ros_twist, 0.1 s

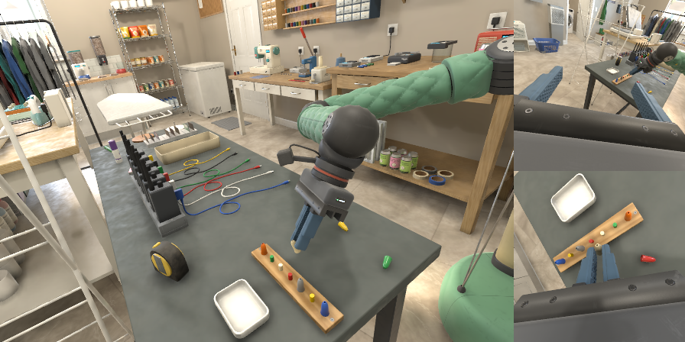R 848 -371 72, 50 -15 -85, -48 -87 -13, 11. L 806 136 244, 56 -83 -7, -83 -56 0, 110. Camera 1126 -120 413, -56 -70 -46, -73 67 -12

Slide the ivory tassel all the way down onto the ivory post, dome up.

right_twist: {linear: {x: 0.043, y: -0.025, z: -0.019}, angular: {x: -0.39, y: -0.46, z: 0.23}}
right_gripper: {position: 0.008}
left_twist: {linear: {x: 0.000, y: -0.001, z: 0.000}, angular: {x: 0.00, y: 0.00, z: 0.00}}
left_gripper: {position: 0.110}
